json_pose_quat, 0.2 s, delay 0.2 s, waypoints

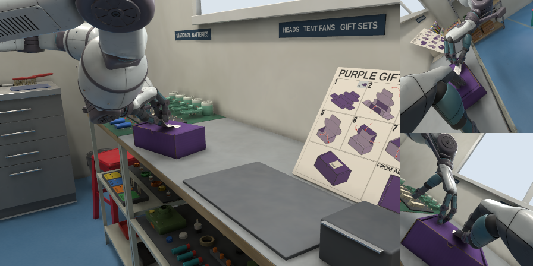R 695 -16 113, 59 28 -76, 69 32 65, 0, tips 22 51 153, 29 66 154, 6 65 154. L 695 151 103, 4 13 -99, -19 98 12, 119, tips 21 14 152, 30 -129 154, 6 -130 154. Base. Camera 283 -1086 368, 44 86 -26, 88 -47 -6
{"right": {"position": [0.695, -0.016, 0.113], "rotation": [0.183, 0.504, 0.791, 0.296], "gripper": 0.000, "thumb": [0.022, 0.051, 0.153], "index": [0.029, 0.066, 0.154], "middle": [0.006, 0.065, 0.154]}, "left": {"position": [0.695, 0.151, 0.103], "rotation": [0.026, -0.092, 0.994, 0.062], "gripper": 0.119, "thumb": [0.021, 0.014, 0.152], "index": [0.030, -0.129, 0.154], "middle": [0.006, -0.130, 0.154]}, "base": [0.000, 0.000, 0.000]}

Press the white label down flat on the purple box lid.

{"right": {"position": [0.701, -0.012, 0.127], "rotation": [0.192, 0.501, 0.785, 0.311], "gripper": 0.001, "thumb": [0.023, 0.065, 0.148], "index": [0.029, 0.056, 0.151], "middle": [0.006, 0.062, 0.153]}, "left": {"position": [0.694, 0.152, 0.100], "rotation": [0.021, -0.100, 0.992, 0.071], "thumb": [0.021, 0.013, 0.152], "index": [0.030, -0.130, 0.153], "middle": [0.006, -0.128, 0.155]}}
